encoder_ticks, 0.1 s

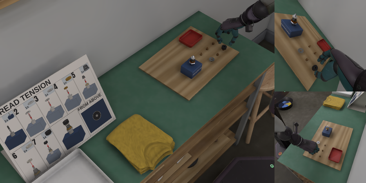R joints 59 66 31 96 42 10 -112, 524 -203 63, 0 0 -100, 93 37 0, 32, tips 15 23 125, 23 71 126, 6 68 124, -10 41 66, -22 39 59. Torso joints 802. Base. Camera -57 991 1186, 45 -46 -76, -72 -69 0
2720,2801,2399,3140,2527,2164,778,32,15,23,125,23,71,126,6,68,124,-10,41,66,-22,39,59,802,0,0,2048

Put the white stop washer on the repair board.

2720,2801,2399,3140,2527,2164,778,54,14,-3,125,19,99,126,5,43,92,-10,41,66,-22,39,59,802,0,0,2048
